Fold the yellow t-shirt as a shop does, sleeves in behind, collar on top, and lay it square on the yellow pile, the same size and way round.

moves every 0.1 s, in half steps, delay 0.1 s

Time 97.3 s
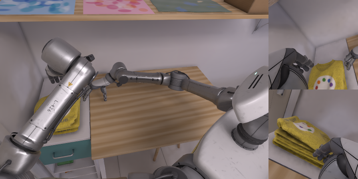C544 R453680409481595477404477484104t509490633i525612635m507613635r489613632e575648426 L441612363500600499567500426104t509510633i525387635m506388636r489387632e438606269

R483498494
R484498496
R484496496
R487496496
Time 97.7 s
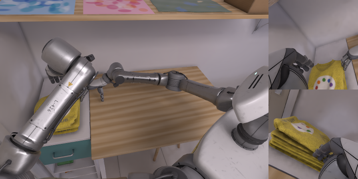C544 R449680408481595477404477484104t509490633i525612635m507613635r489613632e570647423 L441612363500600499567500426104t509510633i525387635m506388636r489387632e438606269

R489498497
R489498497
R490498496
R490498496
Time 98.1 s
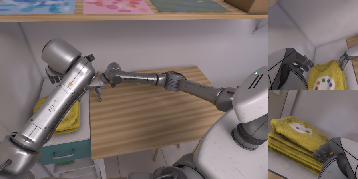C544 R446680408481595477404477484104t509490633i525612635m507612635r489613632e568646421 L441612363500600499567500426104t509510633i525387635m506388636r489387632e438606269

R493498496
hold
R501498499
Rm500502500
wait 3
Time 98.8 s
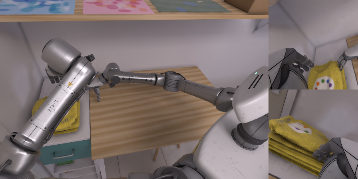C544 R445680407480595477404477484104t509490633i525612635m507612635r489613632e566646420 L441612363500600499567500426104t509510633i525387635m506388636r489387632e438606269

hold
R507498501
R514498503
R520496503
R523496503m500499500
R527496504
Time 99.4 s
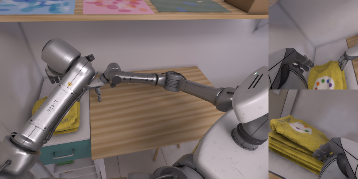C544 R446680408481595477404477484104t509490633i525612635m507614635r489613632e568646421 L441612363500600499567500426104t509510633i525387635m506388636r489387632e438606269

R530494504e521500516
R532486507e525494520
R535476507
R535466507
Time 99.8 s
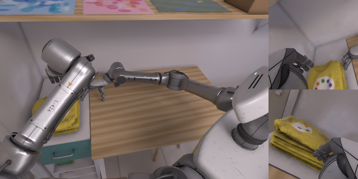C544 R452678409480595477404476484104t509490633i525612635m507613635r489613632e573647425 L441612363500600499567500426104t509510633i525387635m506388636r489387632e438606269

R530462504
R520472503
hold
R503496500
